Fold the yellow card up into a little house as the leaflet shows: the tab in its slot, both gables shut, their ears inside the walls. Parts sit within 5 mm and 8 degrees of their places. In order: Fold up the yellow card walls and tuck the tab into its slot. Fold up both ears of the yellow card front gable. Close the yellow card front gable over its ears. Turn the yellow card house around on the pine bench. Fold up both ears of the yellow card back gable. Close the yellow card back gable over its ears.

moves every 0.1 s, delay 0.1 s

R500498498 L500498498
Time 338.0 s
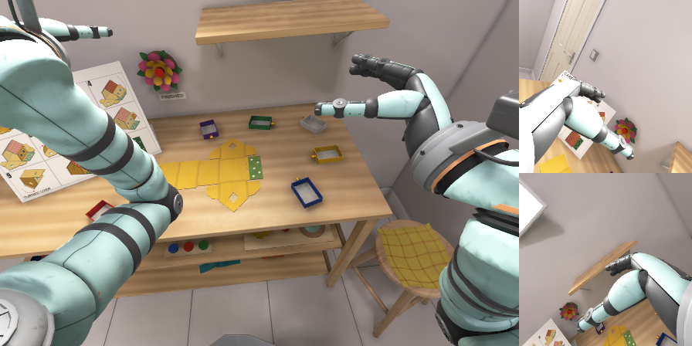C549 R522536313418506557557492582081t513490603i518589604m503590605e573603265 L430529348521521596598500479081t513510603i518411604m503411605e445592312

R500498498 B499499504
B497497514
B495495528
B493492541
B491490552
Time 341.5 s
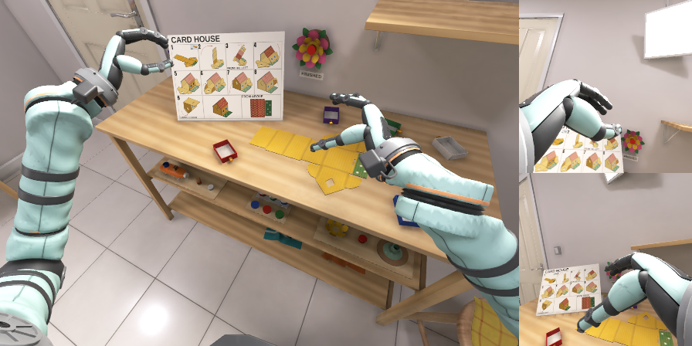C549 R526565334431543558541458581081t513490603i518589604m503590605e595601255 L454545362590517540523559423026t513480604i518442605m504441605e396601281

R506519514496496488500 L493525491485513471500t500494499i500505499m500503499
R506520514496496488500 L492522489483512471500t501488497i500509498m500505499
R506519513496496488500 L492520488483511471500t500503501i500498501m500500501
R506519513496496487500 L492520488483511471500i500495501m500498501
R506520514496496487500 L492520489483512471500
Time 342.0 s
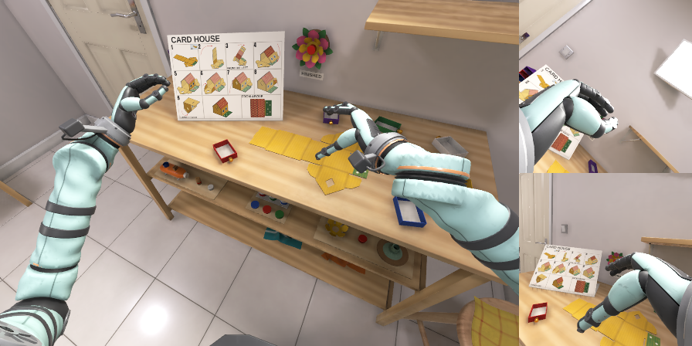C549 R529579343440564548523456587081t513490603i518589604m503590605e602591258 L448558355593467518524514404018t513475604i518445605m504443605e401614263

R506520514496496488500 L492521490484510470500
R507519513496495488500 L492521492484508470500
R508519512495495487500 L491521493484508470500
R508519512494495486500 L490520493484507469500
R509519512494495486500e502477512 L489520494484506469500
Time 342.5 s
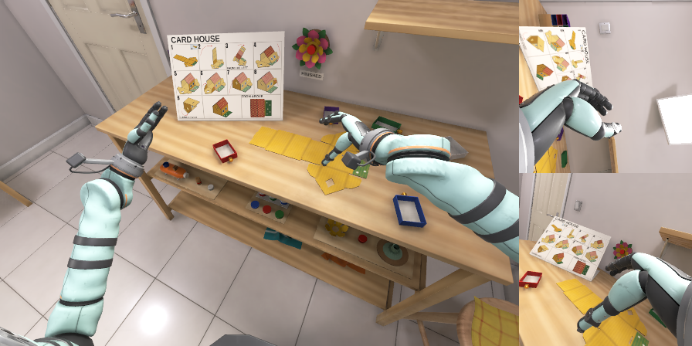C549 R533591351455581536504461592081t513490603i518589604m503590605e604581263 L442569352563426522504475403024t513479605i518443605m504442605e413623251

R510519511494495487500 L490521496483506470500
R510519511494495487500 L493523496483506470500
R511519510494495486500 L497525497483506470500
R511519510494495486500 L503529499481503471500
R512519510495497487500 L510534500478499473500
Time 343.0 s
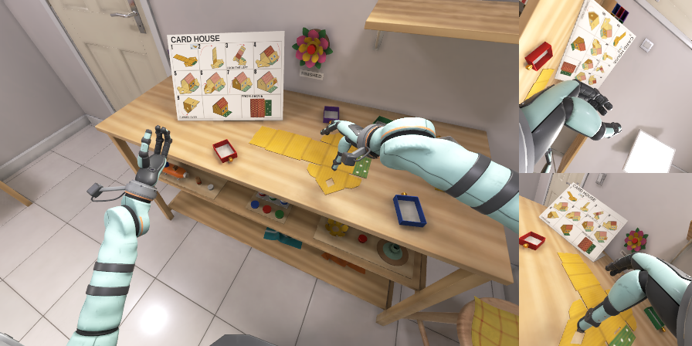C549 R538602356472593524487472595081t513490603i518589604m503590605e604573267 L437582351522412542475453415024t513479605i518442605m504442605e419626242

R513518508495500488500 L516539502476498475500
R514518506495502489500 L520542504476498476500
R515518506495503489500 L524541504475497482500
R516519506495504489500 L527538501474497491500
R515519507495504489500 L532535497474497500500
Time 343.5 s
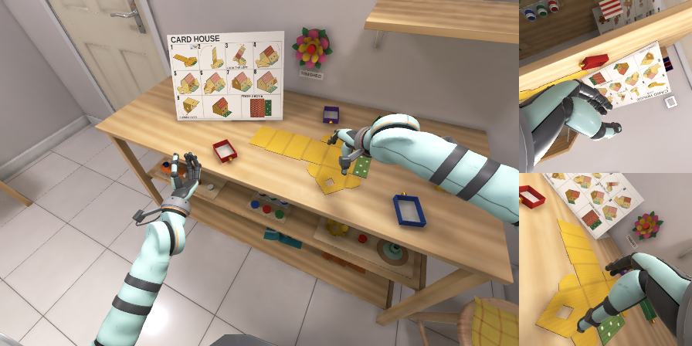C549 R547614361494599514484485598081t513490603i518589604m503590605e599571272 L447605354486438578455434440024t513479605i518442605m504442605e421626237

R512518508495503489500 L536533493474498507500
R509518510496502490500 L536531488475498512500e506502519
R506518511497502492500 L534529481476498515500e517505513
R503516511498501495500 L528526472478499518500e518505504
R501513511499499496500 L521525469480500520500
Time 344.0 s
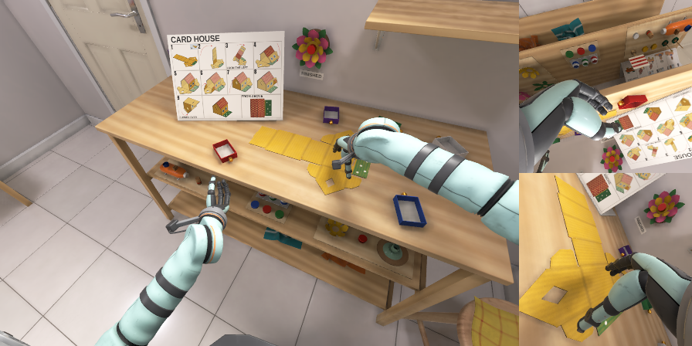C549 R553626367512599506487496599081t513490603i518589604m503590605e588572278 L467626346490481598477405479024t513479605i518442605m504442605e423627245

R499511510500499497500 L512524486484500518500
R498509509500499498500 L506523507488500514500
R498508508500499498500 L503519519492499509500
R498506506500500498500 L501512520495499505500
R498502503 L500505511497500502500
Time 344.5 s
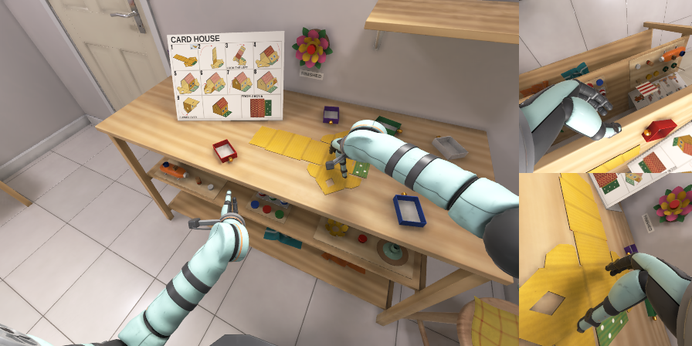C549 R552632372517599505485498599081t513490603i518589604m503590605e579574281 L471639349492499600500400499024t513479605i518442605m504442605e430628252

hold
R500497498500500500500
L500498499
hold
hold
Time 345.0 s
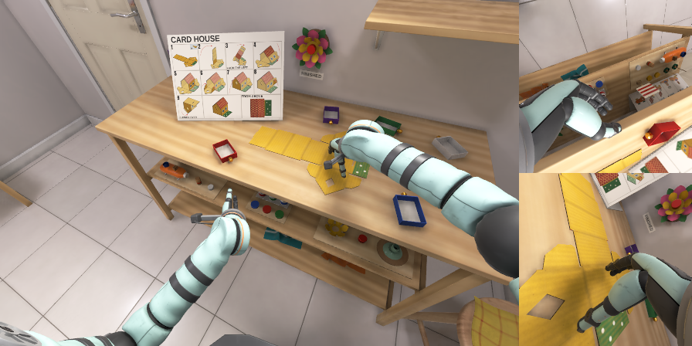C549 R552632373517598505485498599081t513490603i518589604m503590605e578574282 L471639350492500600500400500024t513479605i518442605m504442605e430628254

hold
R499497498 L500497498
hold
R500497498
L500498499
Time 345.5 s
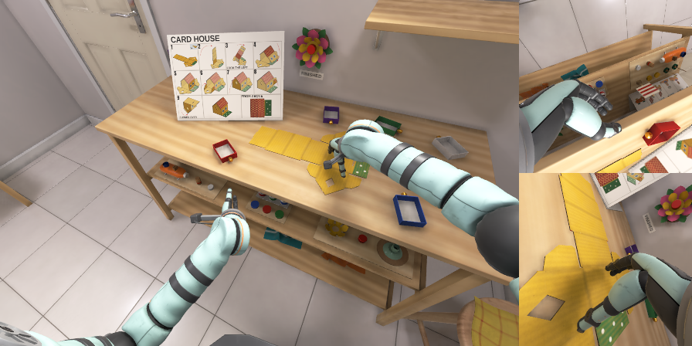C549 R552631373517598505485498599081t513490603i518589604m503590605e578573281 L471639349492500600500400500024t513479605i518442605m504442605e430628254

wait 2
R502504496
R504509494
R503510495
R501509496
R499505492
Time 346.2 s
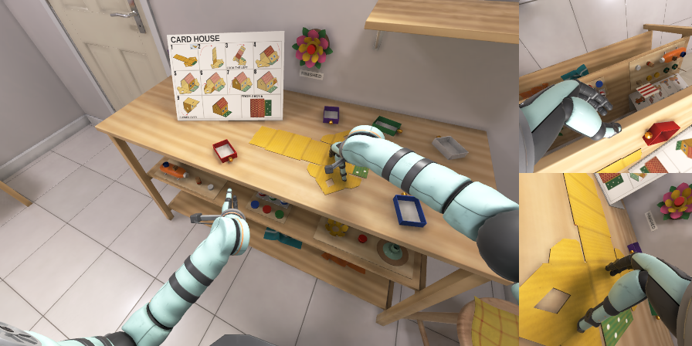C549 R553635371517598505485498599081t513490603i518589604m503590605e579575280 L471639349492500600500400500024t513479605i518442605m504442605e430628254

R498502485
R496502477500499500500e519502491
R494502471t502500500
R493502467499498500500
R491502465t503500500
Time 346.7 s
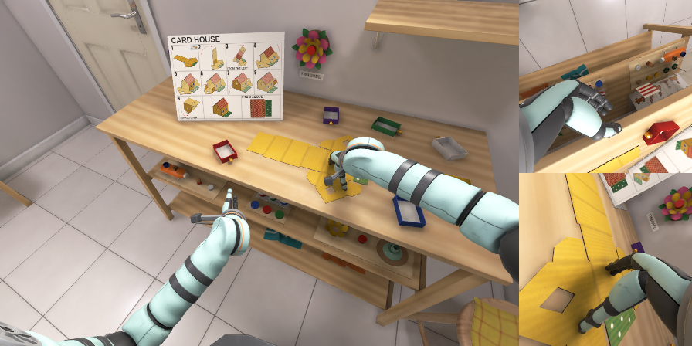C549 R551636363517598505484497599081t511490603i518590604m503590605e587577277 L471639350492500600500400500024t513479605i518442605m504442605e430628254

R490502466500498501500t503500500m501498500
R490502470t504500500
R492502476499499500500
R493502481m500499501
R496502489i500499500
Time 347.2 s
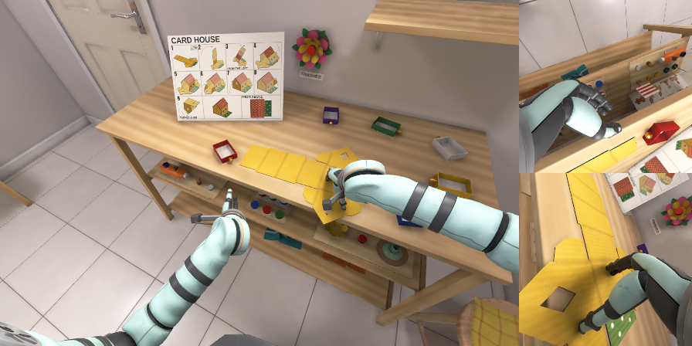C549 R546636347517598505481498598081t512489603i518590604m504590605e596580270 L471639350492500600500400500024t513479605i518442605m504442605e430628254

Rt504501500
hold
Rt504500500
Rt505500500i501499501m501498501
hold
Rt505501500
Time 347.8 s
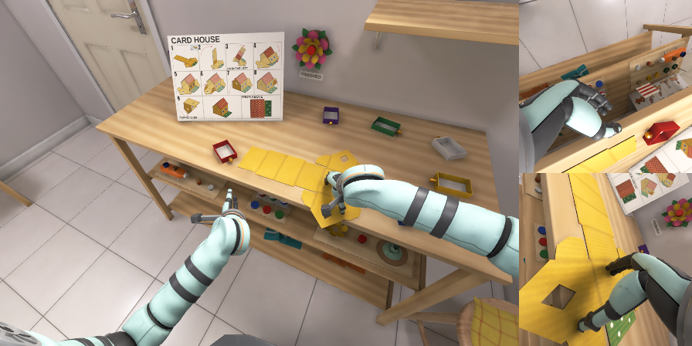C549 R545636345517598505481498598081t513490603i518589604m503590605e596580270 L471639350492500600500400500024t513479605i518442605m504442605e430628254

Rt505502500
Rt505503501
Rt506503501m501497500
Rt505504501i500499500
Rt504505501
Rm501497501
Rt504504501i499500500
Rt504503500m500497501
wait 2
Rt503503500
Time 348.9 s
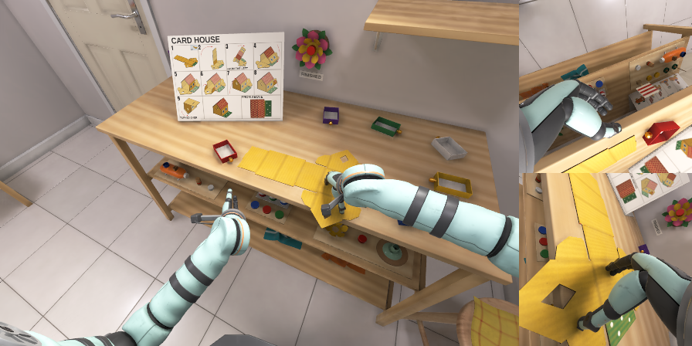C549 R545636345517598505481499598081t514491602i517589604m503590605e597580271 L471639350492500600500400500024t513479605i518442605m504442605e430628254

R500503499
Rm501496500
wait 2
Rt502502501i501500500
Rm500498501
R500498499501499500500t501502501
R500490499501497500500e505492501
R499486504500493500500m500500501
R497490510500487500500t498498501m500502500
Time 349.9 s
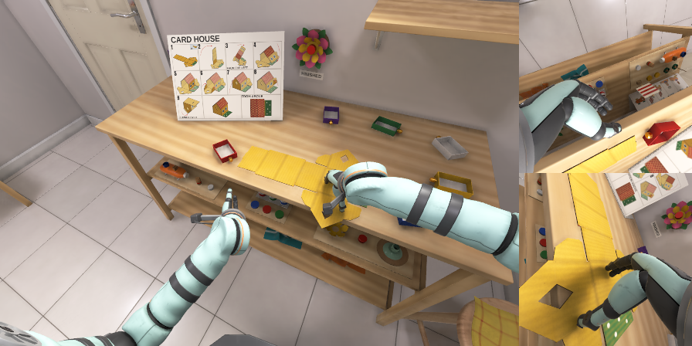C549 R545633345517598505478498597081t515493603i518589604m504587606e597578270 L471639349492500600500400500024t513479605i518442605m504442605e430628254

R496495518500483501500t498497500
R494497526500482501500t498497500m500502499
R493497531501482500500
R493497532501482500500
R494497527501483500500
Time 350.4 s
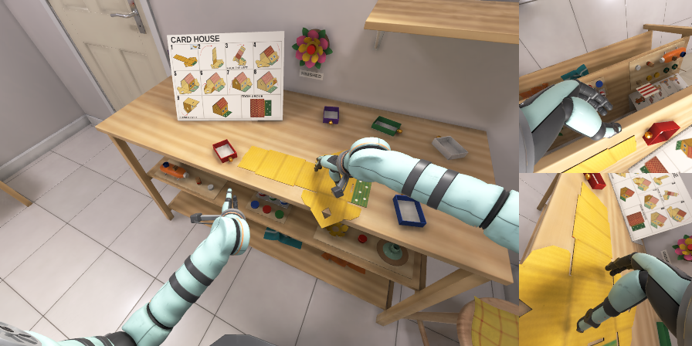C549 R542632358514599510448499586081t513489603i518589604m504590605e592573275 L471639349492500600500400500024t513479605i518442605m504442605e430628254

R495497521501483500500
R497501512501486500500
R499506503501492500500
R500509499
R500510499500499500500
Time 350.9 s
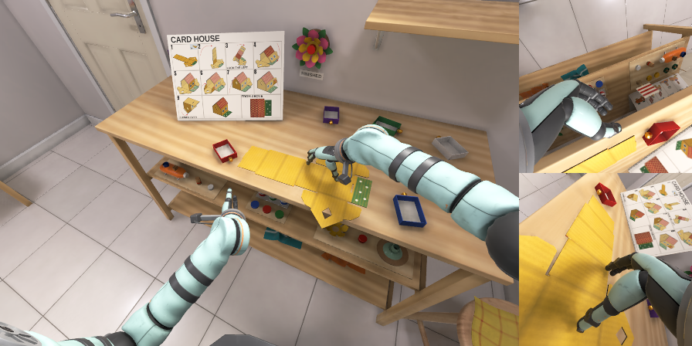C549 R540634367511599513430498571081t513490603i518589604m504590605e582574280 L471639349492500600500400500024t513479605i518442605m504442605e430628253

R498507495
R496502488
R493501480500499500500
R489501474
R487501471t502500500i499500500
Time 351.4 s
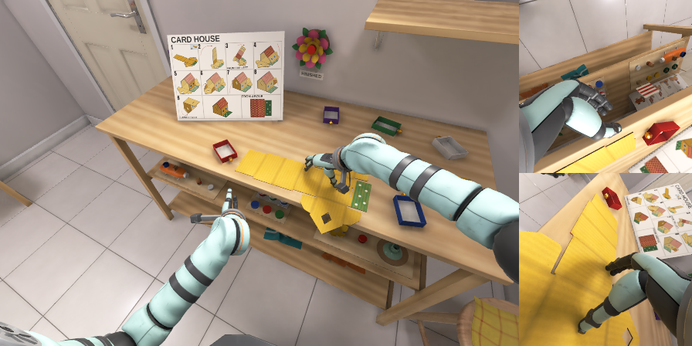C549 R538636361510599514429498570081t511489603i518589604m503590605e584576279 L471639349492500600500400500024t513479605i518442605m504442605e430628254

R487501471t503500500
R488500474e511499494
R491500479m500499501
R494501487t504501501
R497501493i501500500
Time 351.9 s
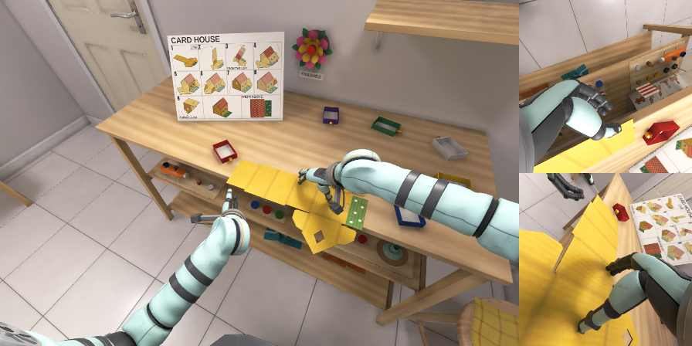C549 R532636349510598514429498570081t512489603i517589604m503590605e592576275 L471639350492500600500400500024t513479605i518442605m504442605e430628254

Rm501499500
R500501498
Rt504500500
Rm502498500
L503498506500501500500
L508497516500502500500
L510497521500503500500
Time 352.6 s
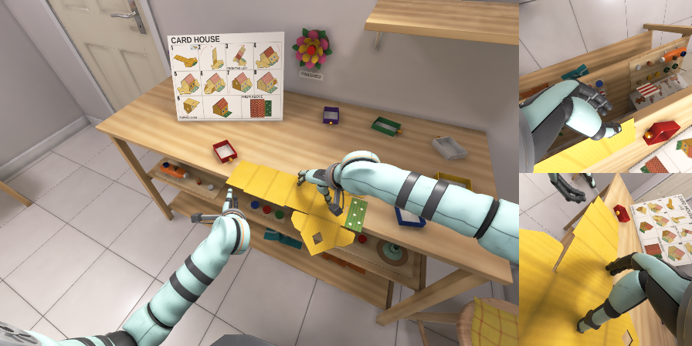C549 R531636349510599513429498570081t513489603i518589604m504590605e592576275 L472639351493500600500400500024t513479605i518442605m504442605e430628255

R500501498500500500500t503501500 L509498519t500498500m500501500
Ri500499500 L505497512500502500500t500494500i500505500m500505500
L502498504t500494500
Rt503502500m500499501 Lt500494500m500505500
R500501498500500500500t504502500 Lt500495500i500505500m500505500
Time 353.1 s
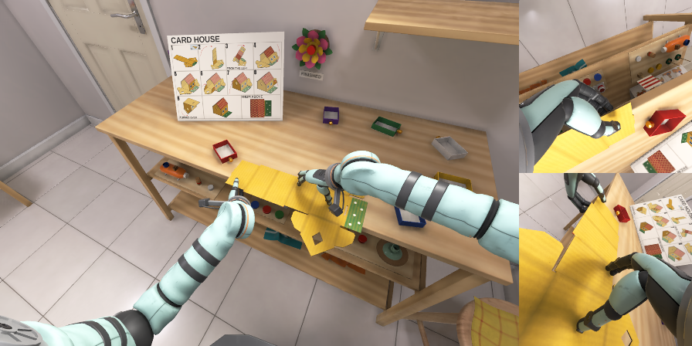C549 R531636349510599514429498570081t513489603i518589604m504590605e592576275 L476638359496500600500400500017t513475605i518446605m504446605e433627262

Rt504503501 Lt500495500i500505500m500505500
Rt503503501 Lt500495500i500505500m500505500
Rt502504501i500500501 Lt500495500i500505500m500506500
Rt504504501 Lt500495500i500505500m500506500
Rt504505500 Lt500495500i500505500m500506500
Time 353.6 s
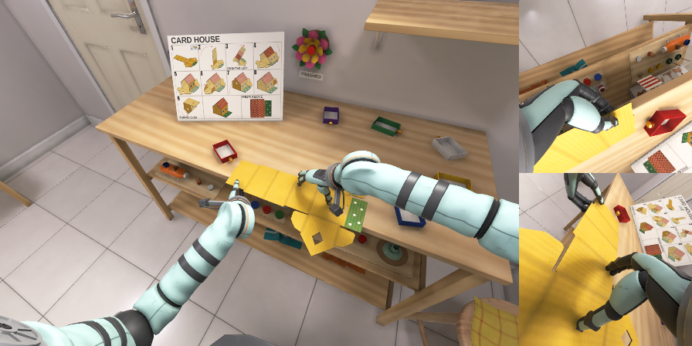C549 R532636349511598514428498570081t514490603i518589604m504590605e592576275 L476639359496500600500400500003t513468605i518452605m504453606e433627262

Rt505504500m500498500 Lt500493498i500504499m500502499
Rt504504500 Lt502482492i499510495m500505496
Lt503473485i498515491m501509494
Rt502503501 L500494499502500504500t504472484i498517491m501510494
L501488499505500509500t503472485i498518491m501511494
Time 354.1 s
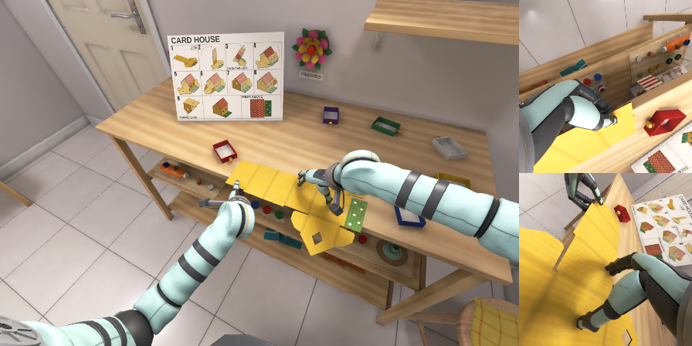C549 R532636349511599513428499570081t515491602i518589604m504589605e592576275 L476638359496500600501400500000t513465604i520456605m504455605e433627263

Rt501503501m499499501 L501483499507500514500
Ri500501500 L502479498509500518500
L504477497510499519500
Rt500504500 L506475497510499519500
L508474496510500520500e506500506
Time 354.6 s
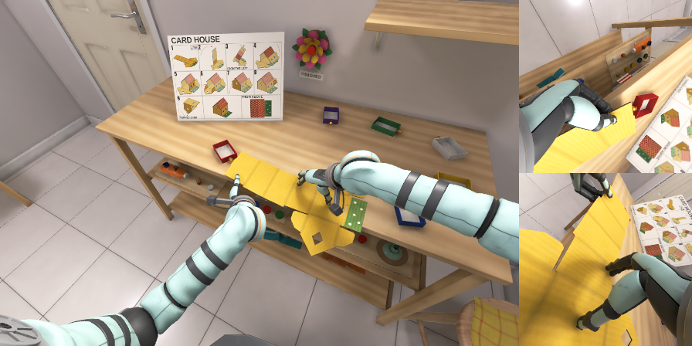C549 R531636349511599513428498570081t514491603i518590604m503589606e592576275 L477629358498486599527405487000t513465604i517456605m507455605e435627264

Rm500500499 L510474494510500520500e501497513
L512475494510500519500e501496514
L513476493510500519500
Rt500502501 L515477492510500519500
L518478491510500519500e506498509
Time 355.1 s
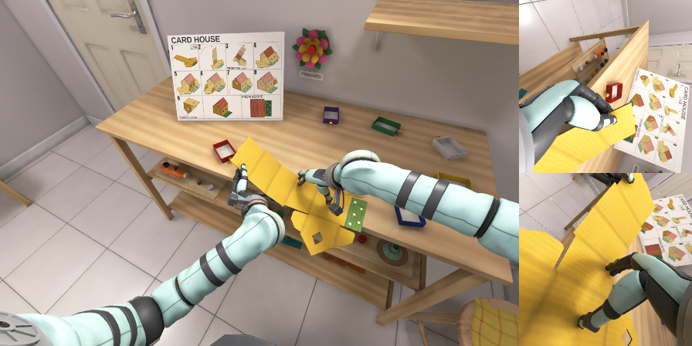C549 R532636349511599513428499570081t514492602i518589604m503589605e592576275 L483615355507469595560425471000t513465604i517456605m507455605e438626268

Rt499502501m500500501 L519481491510500520500e503496513
L518484491510500520500t505472485m497512494e506498507
L518487490509500519500e506499503
Rt499503500m500501500 L518490490509500519500e504498507
L518493491510501519500
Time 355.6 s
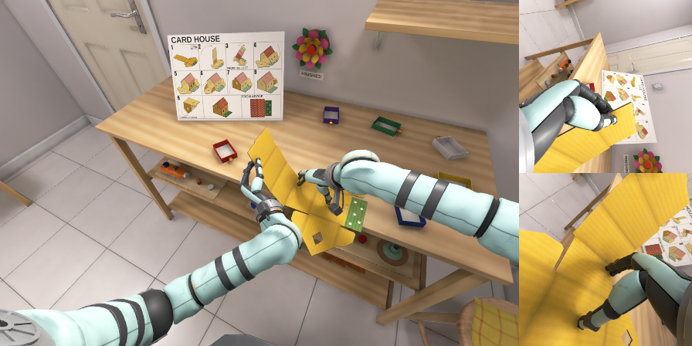C549 R531636349511599513429499570081t514492603i518589604m503589606e592576275 L493605350520457588582458461000t514465604i517456605m508456605e442625271

L517496492510501520500
L514499493509500520500
L511501494509500519500
L508502496510501519500i499516492m497513493
L506503497510501520500
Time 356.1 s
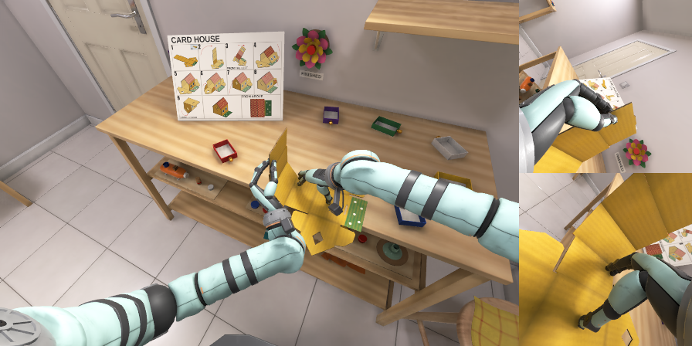C549 R531636349511599513429499570081t513492602i518589604m503590605e592576275 L502603346539453579590503457000t514465604i517456605m507456605e441624274

L504504498509500520500
L503505498509500519500i498516492m500510494
L503505498509500519500
L504505498509500520500e488494510
Rm501499499 L505505497509500520500m498511494
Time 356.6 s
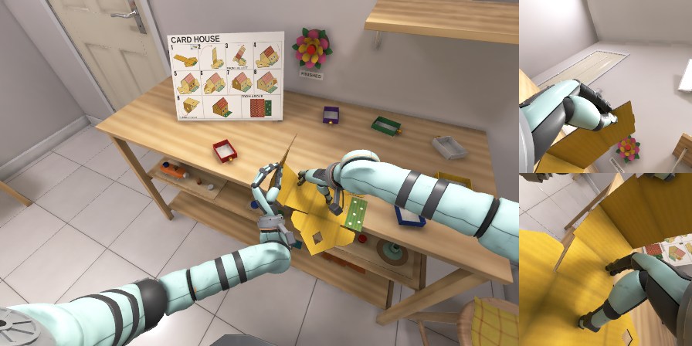C549 R531636349511599513429499570081t513492602i518589604m503590605e592576275 L505606344556458571581543461000t514465604i517456605m506456605e435622277

L506504497510500519500
L507505496510501519500
Rm500501500 L507506496509501520500i499517491
L507506497509500519500
Rt499503501i500499500m499498501 L507506496509500518500
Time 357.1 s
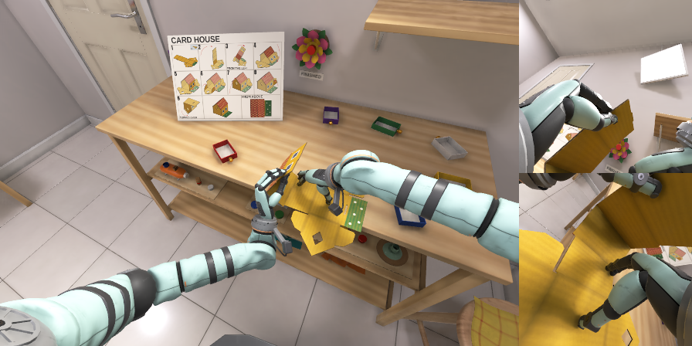C549 R531636349511599513429499570081t513492602i518589604m504589605e592576275 L509609343569468564561574471000t514465604i517456605m506457605e431620280

R502494498501501501500t499514503i500494501m499492501 L505504497506500513500
R506484496501502502500t499519502i500489501m500487500
R511480493500508505500i500490500m500488500
R517485490499516510500m500488500 Li498516492
R525492487498524515500t500500499i500493499m500488500
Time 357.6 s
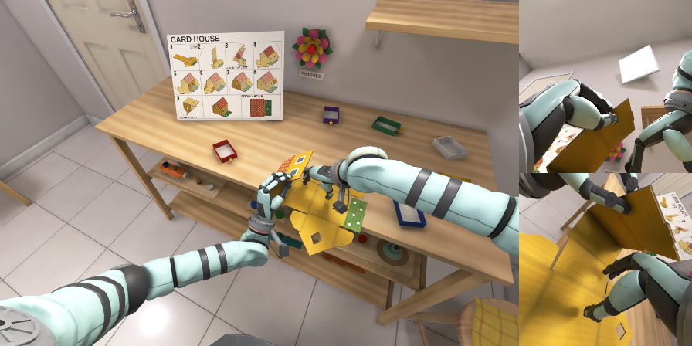C549 R534631347508599512433496574057t512508605i518578606m504578605e596574272 L511612341574476562546586478000t515465604i519456605m506457605e428619281

R531495485498529518500t500499500i500491500m500495500
R533497484497532519500t500501500i500496500m500495500 L500499499i499517491
R531500484497533519500t500503500i500496500
R527502485498533519500t500507500i500497500m500497500
R524504487498531519500t501518498i500488499m500494499
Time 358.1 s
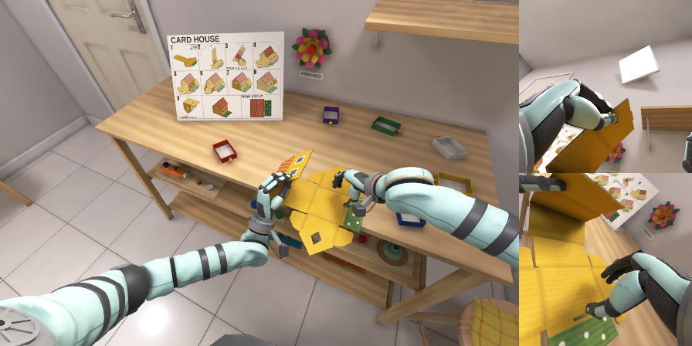C549 R550629339478597512492486599044t513511604i518569606m503567605e611585253 L511612341575476562546586478000t515465604i518456605m506457605e428619281

R519505489498527516500t500503500i500497500m500498500
R514505491498522513500t500496500i500501500m500501500
R508503494499514508500
R503501497500506503500
hold
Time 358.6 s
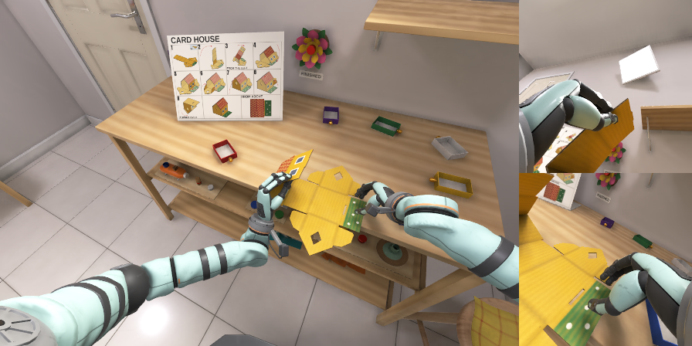C549 R558631335462590521534492594039t513514604i518566605m503566605e612593244 L511612341575476562547586478000t515465604i518456605m506457605e428619281

Lt502471484i498516492
hold
R498501498
R496506496499500499500
R496508495499501499500
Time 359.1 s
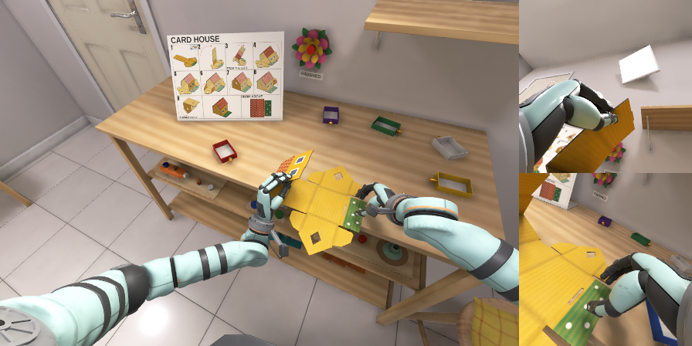C549 R558632335462590521534492594041t513513604i518566605m503566605e612593244 L511612341574476562547586478000t515465604i519455605m506457605e428619281

R497508497
R498506499 L505497496501500503500
L515495491503500507500
L522494489505500511500
Rt499498501 L524495488507500514500i497515493e502497507
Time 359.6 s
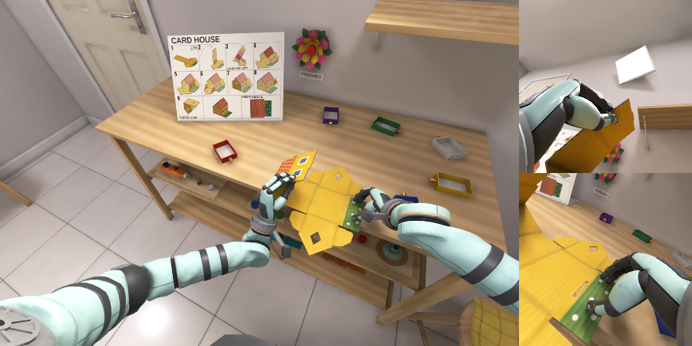C549 R557635334463591521535493594041t513513604i518566605m504567605e611595244 L515611340576478562542588480000t515465604i519456605m506457605e429619282

Re501499501 L520496489508500516500
L515497492508500517500
Rt498498500 L512498493508500517500i496513494
R499503499 L510498494508500517500
L508498495508501517500
